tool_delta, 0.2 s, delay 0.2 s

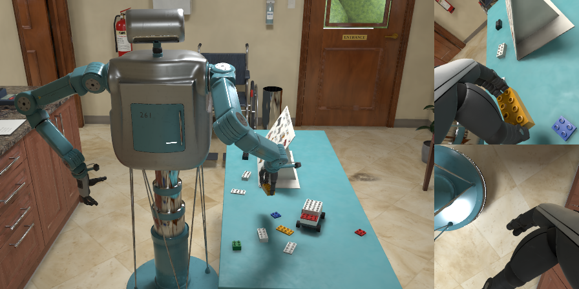R -522 941 1643, 44 55 71, -35 83 -43, 96, tips 15 -12 123, 21 106 124, 4 106 125. L 205 863 1526, -1 100 0, 26 0 -97, 57, tips 15 -11 124, 21 -83 125, 4 -84 125. Base. Camera 1707, 0 40 92, 100 0 0

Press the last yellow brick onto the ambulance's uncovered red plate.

R500500500t500500500i500500500m500500500 L603535496500500512485t503462490i499527495m501515497 B500500500
